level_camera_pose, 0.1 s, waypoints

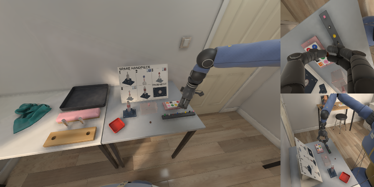R 304 524 469, -5 100 4, -44 1 -90, 0, tips 0 -12 159, 15 8 159, -15 10 160. Base. Camera 598, 0 66 75, 100 0 0
R576631367495600504456501410000t500500500i500500500m500500500 B500500500

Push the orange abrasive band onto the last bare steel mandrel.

R573632358493600502468500405000t500503499m500496498
